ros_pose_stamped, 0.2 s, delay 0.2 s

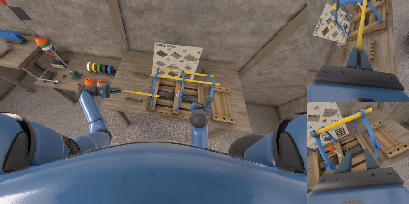R 409 -301 252, 72 -38 -57, -47 -88 0, 40. L 532 259 204, 37 -79 -49, -70 12 -71, 13. Base. Head 0 63. Camera 94 1 874, 45 0 -89, 0 -100 0
right_pose: {position: {x: 0.4089, y: -0.3011, z: 0.2516}, orientation: {x: 0.860, y: -0.214, z: 0.449, w: 0.112}}
right_gripper: {position: 0.0400}
left_pose: {position: {x: 0.5321, y: 0.2589, z: 0.2043}, orientation: {x: 0.436, y: -0.746, z: 0.501, w: 0.045}}
left_gripper: {position: 0.0126}
base: {forward: 0.0000, left: 0.0000, turn_left: 0.000}
head: {pan: 0.002, tilt: 1.099}

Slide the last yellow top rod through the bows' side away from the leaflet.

right_pose: {position: {x: 0.4085, y: -0.3016, z: 0.2516}, orientation: {x: 0.860, y: -0.214, z: 0.449, w: 0.112}}
left_pose: {position: {x: 0.5140, y: 0.1650, z: 0.2054}, orientation: {x: 0.435, y: -0.745, z: 0.503, w: 0.046}}
left_gripper: {position: 0.0000}
head: {pan: 0.000, tilt: 1.100}
